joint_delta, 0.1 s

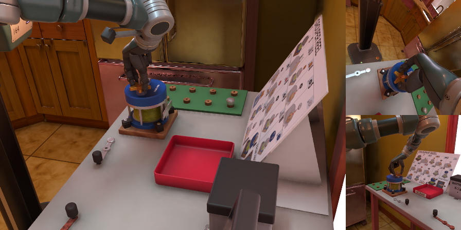R joints 112 46 -125 98 -37 68 85, 457 -127 150, 1 0 -100, -57 82 0, 32, tips 9 19 124, 25 60 127, 6 71 124, -10 43 56, -22 42 51. Torso joints 714. Base. Camera 640 -951 554, -10 85 -52, 99 8 -6

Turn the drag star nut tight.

R485464521463497583410525t504488500i499522497m501516501r500498504l500498503
